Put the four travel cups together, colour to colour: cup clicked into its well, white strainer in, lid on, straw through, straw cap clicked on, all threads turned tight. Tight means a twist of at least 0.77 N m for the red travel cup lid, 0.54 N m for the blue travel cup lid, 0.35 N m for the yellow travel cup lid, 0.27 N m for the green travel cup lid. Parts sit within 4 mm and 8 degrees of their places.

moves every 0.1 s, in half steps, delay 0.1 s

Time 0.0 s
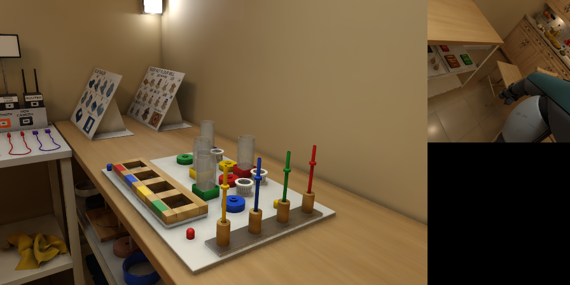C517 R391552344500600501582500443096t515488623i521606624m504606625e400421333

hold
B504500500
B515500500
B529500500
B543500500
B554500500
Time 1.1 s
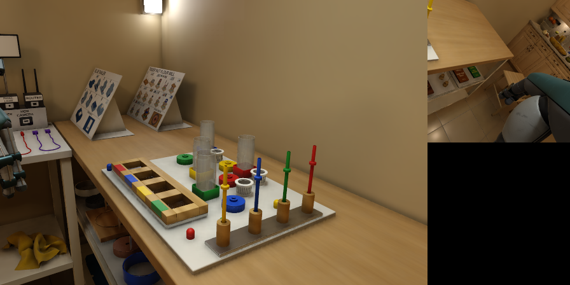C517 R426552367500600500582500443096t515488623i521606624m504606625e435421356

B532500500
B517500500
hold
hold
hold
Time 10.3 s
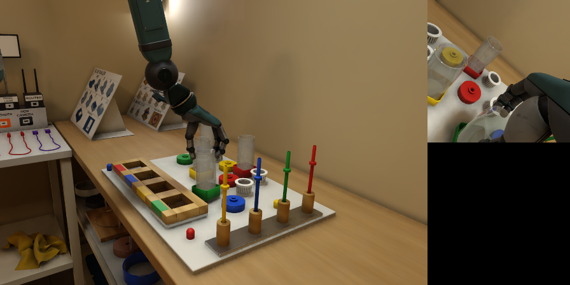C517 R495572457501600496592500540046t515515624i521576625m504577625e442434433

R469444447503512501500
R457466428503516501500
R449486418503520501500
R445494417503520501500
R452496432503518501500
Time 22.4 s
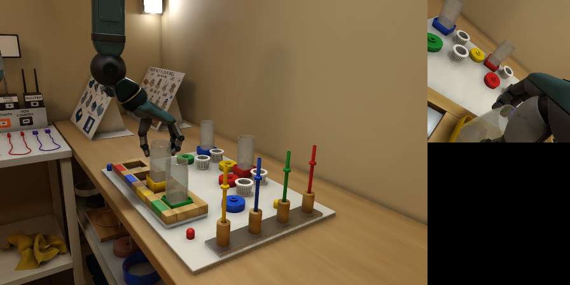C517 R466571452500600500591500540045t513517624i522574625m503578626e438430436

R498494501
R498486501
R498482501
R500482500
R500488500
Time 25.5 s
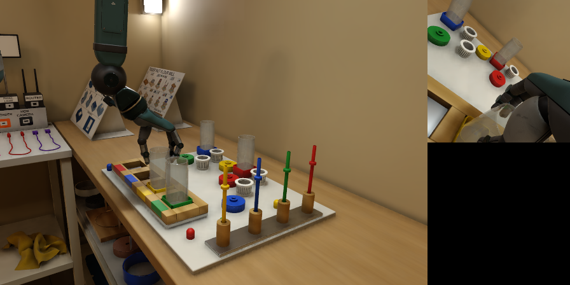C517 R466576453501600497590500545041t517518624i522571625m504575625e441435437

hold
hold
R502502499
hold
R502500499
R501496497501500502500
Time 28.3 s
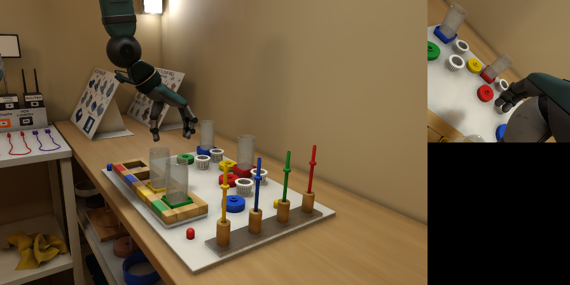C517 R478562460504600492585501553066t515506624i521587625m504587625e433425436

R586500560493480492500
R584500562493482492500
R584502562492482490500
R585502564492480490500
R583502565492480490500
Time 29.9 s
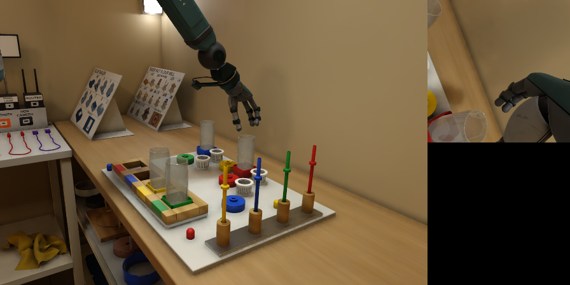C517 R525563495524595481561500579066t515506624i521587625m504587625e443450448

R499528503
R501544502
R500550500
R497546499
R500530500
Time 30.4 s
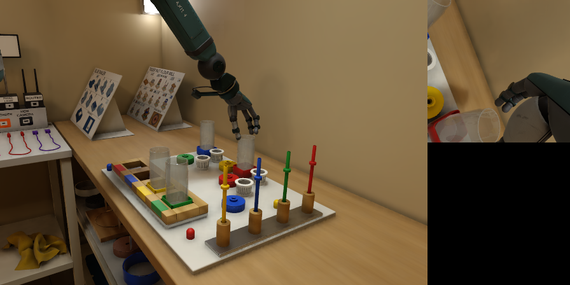C517 R525572495524595481561500579066t515506624i521587625m504587625e445458449

hold
hold
hold
hold
R500500500t500507500i500495500m500495500
hold
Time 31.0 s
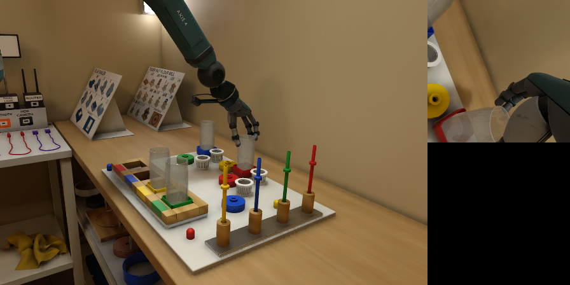C517 R525575495524595482561500579066t515507624i521587625m504587625e446459450

Rt500507500i500495500m500495500
Rt500505500i500495500m500495500
Ri500495500m500495500
Rt500504500i500495500m500495500
Ri500495500m500495500
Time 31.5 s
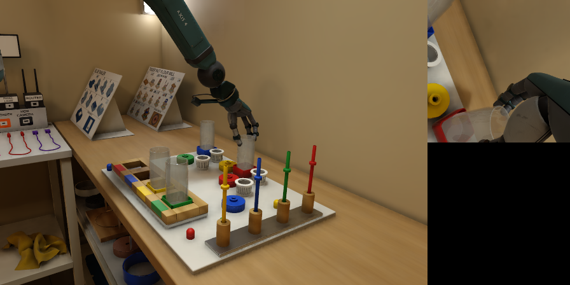C517 R525575495524595482561500579049t515515624i521579626m504579625e446459450

Rt500499500i500499500m500501500
Rt500504500i500498500m500500499
hold
Rt500505500i500497500m500498500
R500500500504508505500
R502500499510516509500i500496499
R504500499513524514500
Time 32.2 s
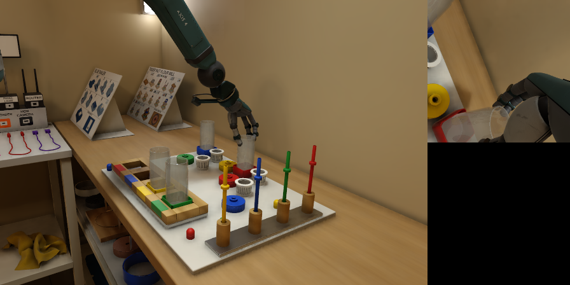C517 R525575495521596483564500577047t515516624i521577626m504578625e446459449

R504500499516528516500t501505500
R504500499516530516500
R503502497517530513500
R503502497518530511500
R503502497516528511500
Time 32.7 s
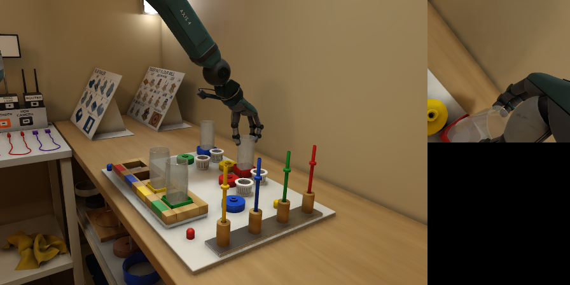C517 R525575495505600493581500558047t514516624i521577625m504578625e447460448

R503502497514524510500
R501498497513520506500
R499482498508512504500
R494462500
R472442505500496500500
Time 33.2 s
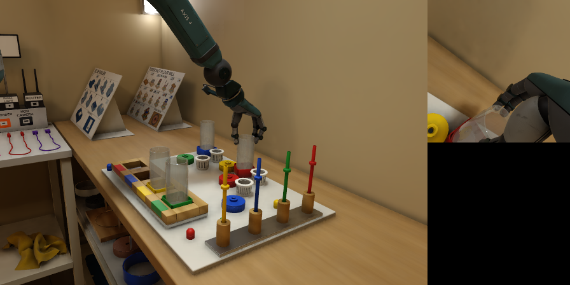C517 R525573495498600503590500544047t515516625i521577625m504578625e446457447

R442436511499492498500
R417454516499488498500
R400478517498486501500
R393492515498486501500
R390492512498486501500
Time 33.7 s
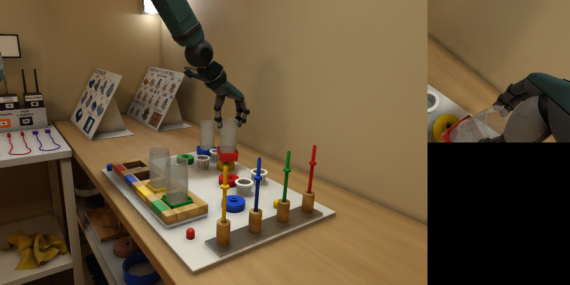C517 R506562498499600502586500551047t515516625i521577625m504578625e437439449

R389492508498486501500
R389492504498486501500
R390492499498486501500
R391492497498486501500
R390492493498486501500
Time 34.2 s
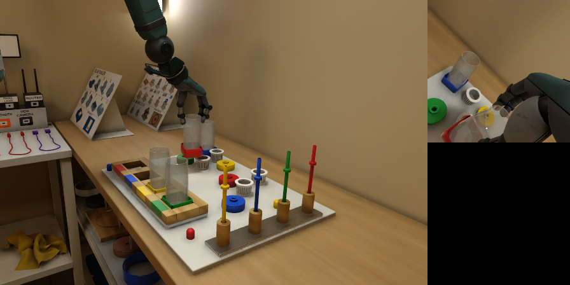C517 R478560498500600501579499562047t515516625i521577625m504578625e426428451

R391492488498484501500
R391492482498484501500
R393494477498484501500
R396496474498486501500
R409502476500486500500
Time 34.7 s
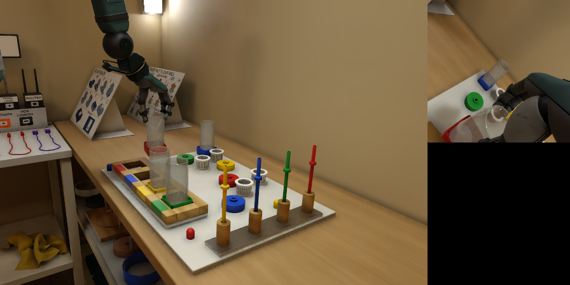C517 R451558492500600500569500572047t515516625i521577625m504578625e416420452

R440518484
R470528493
R491522499499498503500
hold
hold
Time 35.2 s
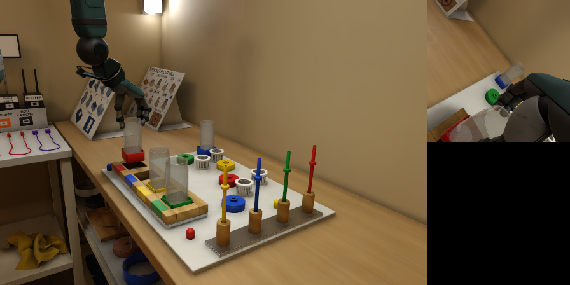C517 R440562489500600500565500576047t515516625i521577625m504578625e416422455

hold
R502510499497494497500
R504522499496490495500
R502530499496492495500
R502530499
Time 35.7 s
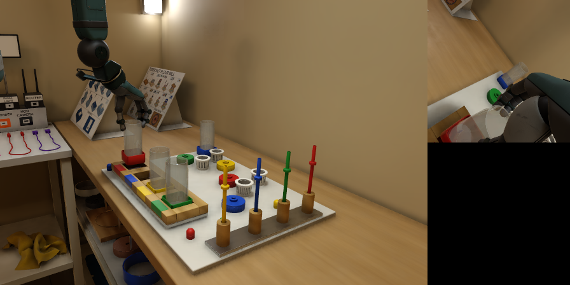C517 R440565489503600498562500579047t515516625i521577625m504578625e418426458

R500530500
R500528500
R500518500
hold
hold
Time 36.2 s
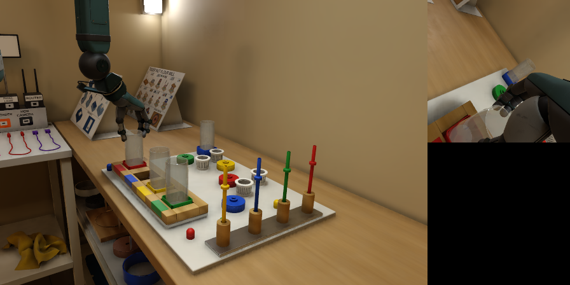C517 R440572489503600497561500579047t515516625i521577625m504578625e420431461

Rt501509499i499495500m500496499
R500502500t502523495i499486498m500492498
R498508501t503538488i499476494m500486496
R496516501500498500500t504545483i499471491m501484495
R496522501i499471491
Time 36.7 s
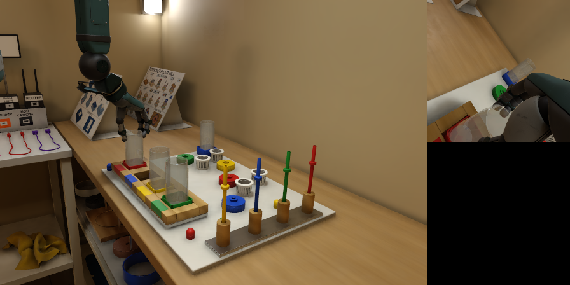C517 R440572489503600497561500579043t516518624i521576625m504577625e420432461

R498530501t504545482i499469490m501482495
R500532500m500483496
R499532498
R499534498
hold
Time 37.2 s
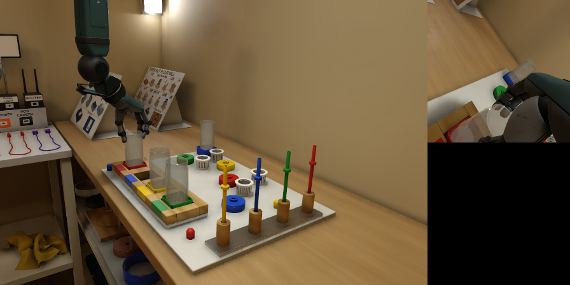C517 R440573489504600498561499580042t516518624i522574625m503576624e421433462

hold
R499522498
R499510498
R499502498
R499496498
R499496498
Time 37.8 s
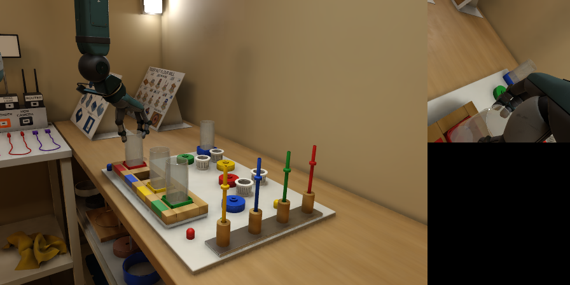C517 R440572489504600497561500580043t516518624i522574625m503576625e420431461

R499496498
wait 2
Rt501524494i499484497m501491498
Rt499500500i500499500m500499500
Rt500498500i500502500m500502500
Rt500496500i500504500m500504500
Rt500489499i500510500m500510500
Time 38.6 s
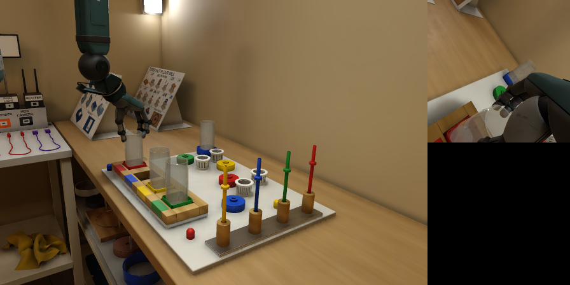C517 R440572489503600497561500580048t516515624i522577625m504578625e420431461

Rt499488500i499514500m500513500
Rt499493500i499508500m500507500
Ri499501500m500501500
R500492500t500501500
R500474500
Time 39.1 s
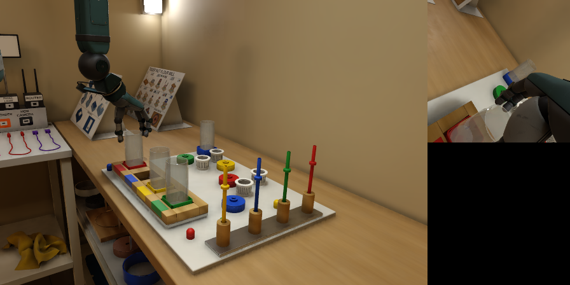C517 R440572489503600497561500580068t515505624i521588625m504588625e420430461

R510458509501502502500t500501500
R525452523503504501500
R544460542503508503500
R562480559504510505500
R574496570506512504500
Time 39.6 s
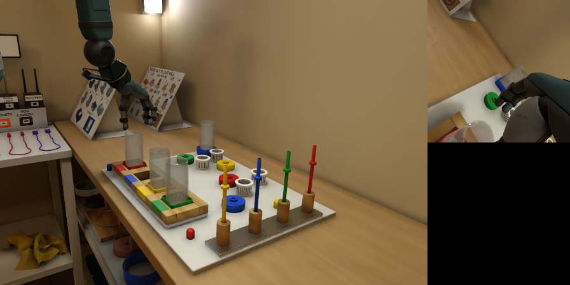C517 R446562495501600499564500577067t515506624i521587626m504588625e417424456

R577502573506512504500
R577502571506514504500
R578500569506514504500
R578500569506512504500
R578500569508512504500
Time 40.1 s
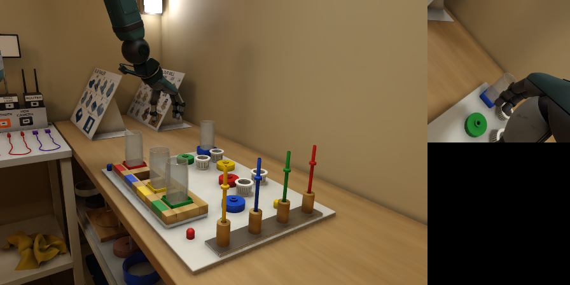C517 R466562515496600503572500569067t515506624i521587626m504588625e422433460

R579502566508512504500
R579502566508512504500
R579502566508512504500
R578500562508512504500
R566500552505510503500
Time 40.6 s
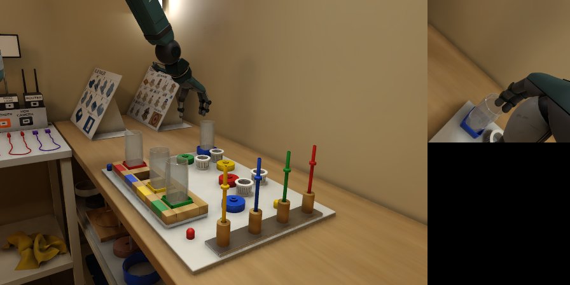C517 R485563533492599509579500561067t515506624i521587626m504588625e429447465

R548500536505508503500
R529500522
R513500508
hold
hold
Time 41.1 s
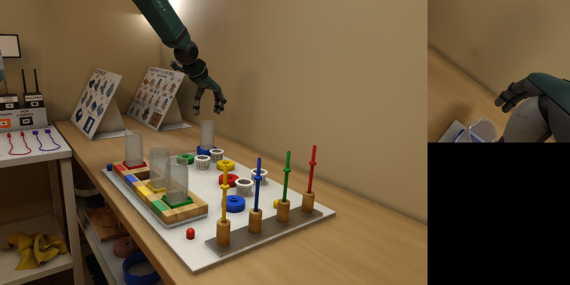C517 R494563540491599512582500557067t515506624i521587626m504588625e431454466

hold
R500512500
R500528500
R500544500
R500550500
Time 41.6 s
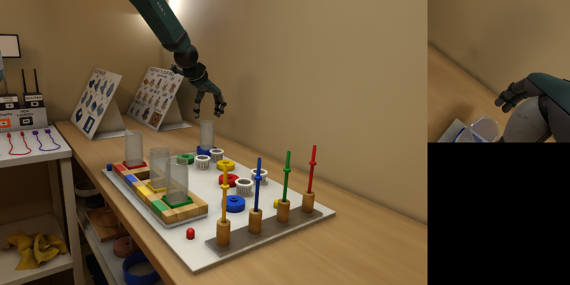C517 R494568540491599512582500557067t515506624i521587626m504588625e431458467

R500544500
R500530500
R499516498
hold
hold
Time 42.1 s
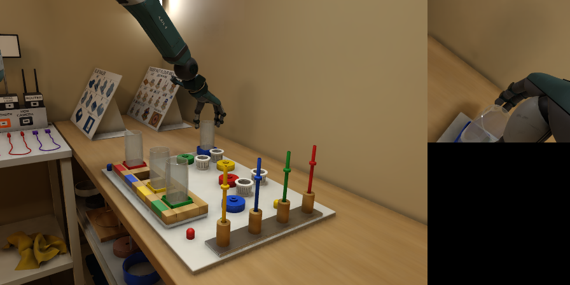C517 R494575540492599512582500557067t515506624i521587626m504588625e432463468

hold
Rt500506500i500496500m501495500
hold
Ri500496500m500495500
Rt500505500i500495500m500495500
Rt500504500i500495500m500495500
Rt500504500i500495500m500495500
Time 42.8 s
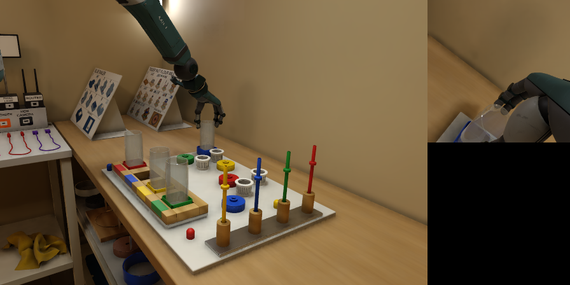C517 R494575540492599512582500557053t515513624i521581626m504581625e432463468

Rt500504500i500495500m500495500
Rt500504500i500495500m500495500
Rt500501500i500499500m500499500
Rt500505499i500498499m500499499
R500500500497496499500
R499500503492488494500t500506500i500497500m500498500
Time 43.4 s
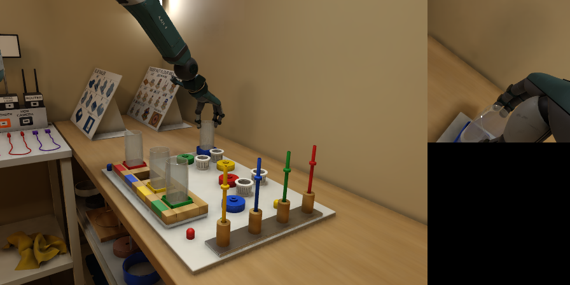C517 R494575540492599512582500557047t516515624i521577625m504577625e432463468

R499500503489480491500t500505500m500497500
R497502503485474488500
R497502503485472486500
R496502501487474487500
R498492501491484492500
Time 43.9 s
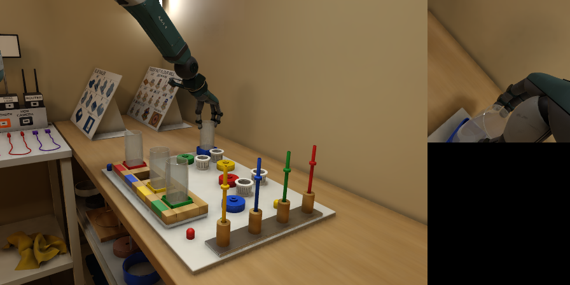C517 R494575540500600500569500573046t516515624i521577626m504577626e432464469

R499472498497492497500
R494450483499500498500
R481436456500504500500
R467444429501506502500
R458466407501508502500
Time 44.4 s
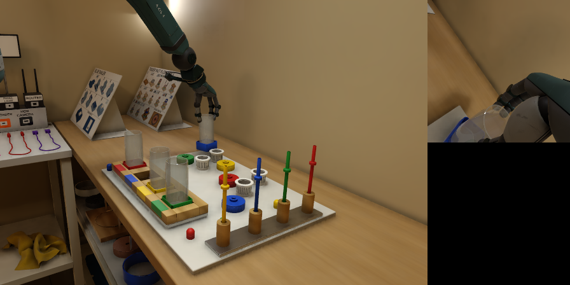C517 R492565535503600498566500575046t516515624i521577626m504577626e430448465

R451484398501508502500
R448490397501508502500
R446492396501510502500
R444492397501510502500
R442492397499510503500
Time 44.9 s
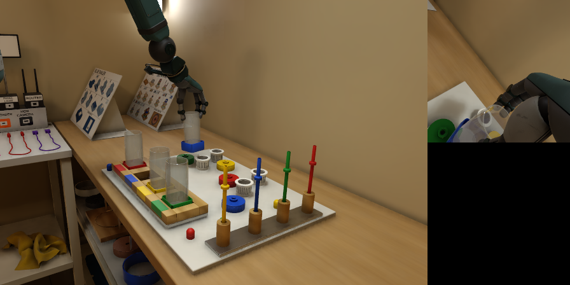C517 R479561508502600499572499570046t516515624i521577626m504577626e426431455

R439492400499508503500
R438492403499510503500
R436492403501510502500
R434492406501510502500
R433496409501510502500
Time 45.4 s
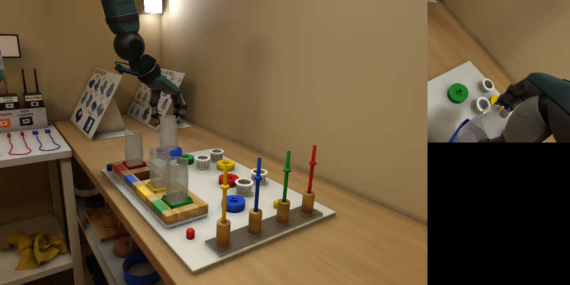C517 R463558483501600500577499563046t516515624i521577626m504577626e423420446

R444506428499508503500
R466524456
R487528481
R498518494
hold
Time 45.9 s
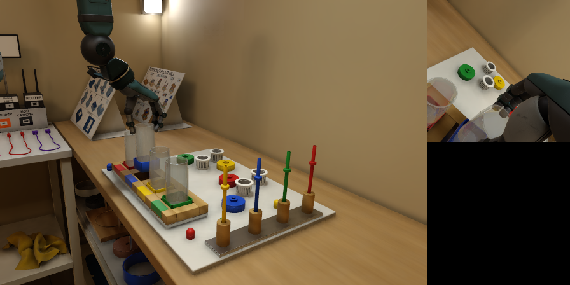C517 R453562470500600499580500560046t516515624i521577626m504577626e425422445

hold
hold
R499512504503504501500
R497522505504506501500
R497528503504504501500
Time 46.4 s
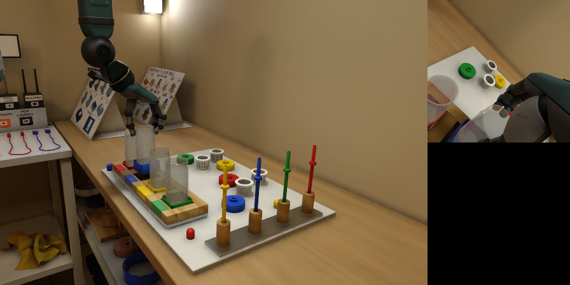C517 R453564470499600501581500558046t516515624i521577626m504577626e426424446

R501530502
R500530500
R500528500
R500518500
hold
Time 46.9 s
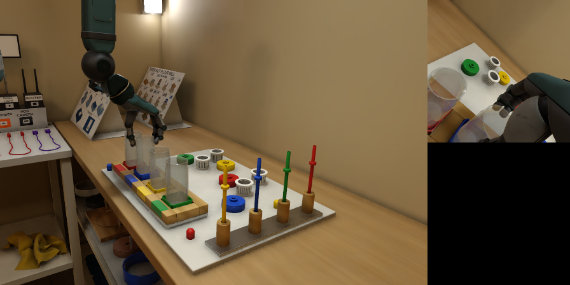C517 R452571471499600502582500557046t516515624i521577626m504577626e430431449

hold
Rt500509499i500494499m500496499
R500502500t501523496i499485497m500492498
R501508497t503538488i499475493m501486495
R504514494500502500500t504546483i499471491m501484495
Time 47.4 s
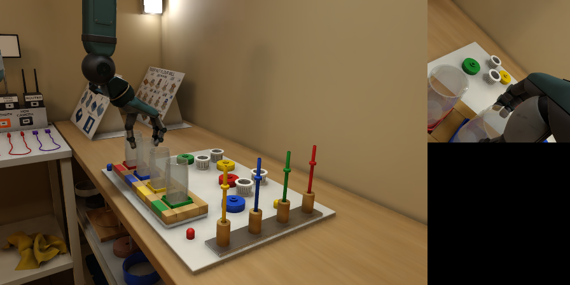C517 R453572471499600502582499557044t515517624i521575625m504576625e431431449

R503520495m501484495
R501528497i499470490m501482494
R499532498t505545482m500483495
R501532497m500483495
R499532498
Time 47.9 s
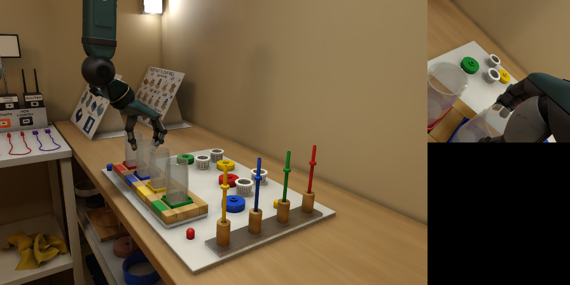C517 R453573470500600503582498557042t516517624i522574625m504575624e432433450

hold
hold
R499520498
R499510498
R499502498
R499496496
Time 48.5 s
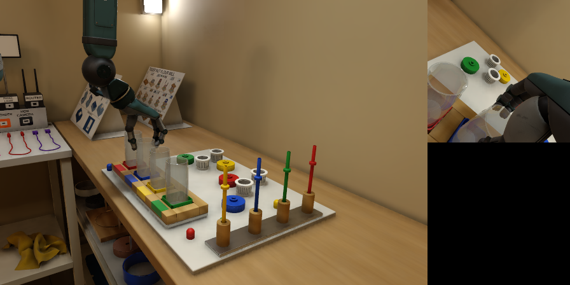C517 R453572470500600502582499557042t516517624i522574625m504575624e431432449

R499494496
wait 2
Rt503536489i499477494m501487496
Rt501513498i499492499m500495499
Rt500499500i500501500m500501500
R499498498t500497500i500503500m500503500
R499498498t500496500i500504500m500505500
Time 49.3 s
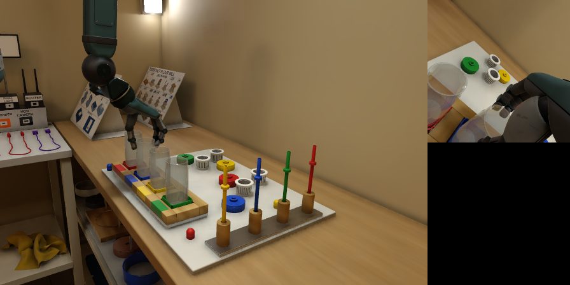C517 R453572470500600502582499557046t516515624i522576625m504577625e431431449

Rt500488500i500513500m500513500
Rt499491500i499512500m500510500
Rt499495500i499506500m500504500
R500498500t500501500i500499500
R500482500
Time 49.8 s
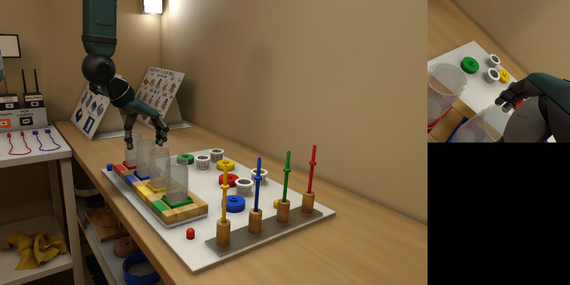C517 R453572470499600502582499557067t515506624i521588625m504587625e431431449

R503466503i500498500
R520456516
R539456533500498500500
R560474552500496500500
R572494564498496501500
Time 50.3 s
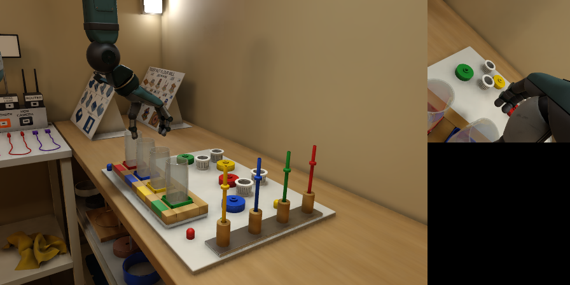C517 R458563475499600502582499557064t516507624i521586625m504586625e426424446

R579506571498496501500
R577508571499496498500
R577508571499496498500
R575510572499496498500
R572524569499496498500
